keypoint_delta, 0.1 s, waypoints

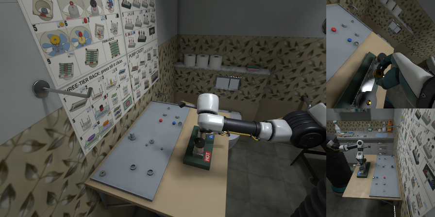R 170 512 599, -2 100 0, 37 1 93, 24, tips 14 27 124, 24 65 124, 6 66 125, -10 43 56, -22 41 51. Base. Camera 638, -2 55 84, 100 3 0

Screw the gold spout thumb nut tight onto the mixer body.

R499499499501500518504499482t503518495i499492498m500490496r500500500l500500500 B500501500
